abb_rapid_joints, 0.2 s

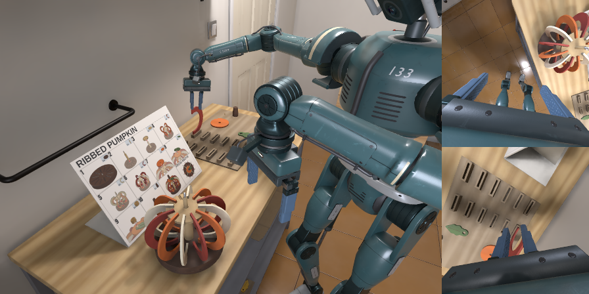R joints 59 90 -71 74 -79 72 82, 369 -623 193, 12 9 -99, 98 -18 11, 24. L joints 91 29 -78 93 -89 102 -116, 477 110 327, 0 0 -100, 0 -100 0, 110. Torso joints 470. Base. Camera 734 462 719, -34 -77 -54, -91 41 -1
T_ROB_R: MoveAbsJ [58.6,90.4,-71.5,74.2,-79.0,72.4,81.8], vmax, fine, tool0;
T_ROB_R: g_MoveTo 23.6;
T_ROB_L: MoveAbsJ [90.7,29.4,-78.4,93.1,-88.7,101.9,-116.1], vmax, fine, tool0;
T_ROB_L: g_MoveTo 110.0;
Set_torso [470.1];
Set_base [0.0,0.0,0.0];

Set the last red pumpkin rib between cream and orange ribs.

T_ROB_R: MoveAbsJ [57.7,89.1,-71.0,65.3,-76.8,73.5,94.0], vmax, fine, tool0;
